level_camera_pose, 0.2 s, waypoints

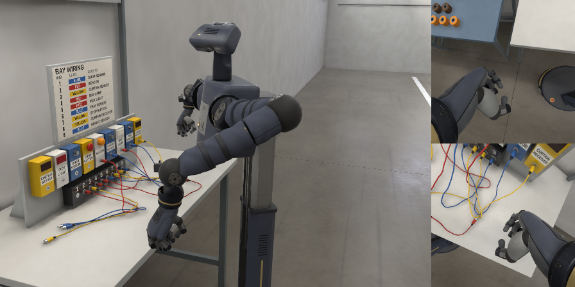R -120 595 2102, 45 84 -31, -80 53 28, 10, tips 18 29 107, 17 65 108, 6 43 75, -10 40 66, -22 39 60. L -102 594 1036, 43 84 33, 79 -53 32, 10, tips 17 -29 107, 17 -65 108, 7 -43 74, -10 -40 66, -21 -39 59. Base. Camera 803, 1 29 96, 100 -2 0
R470649776545584469420553528010t500500500i500500500m500500500r500500500l500500500 L474649509543584533579447532010t500500500i500500500m500500500r500500500l500500500 B500500500

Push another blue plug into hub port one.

R470649776545584469420553528011t500499500 Lt500501499m500499500 B500500545
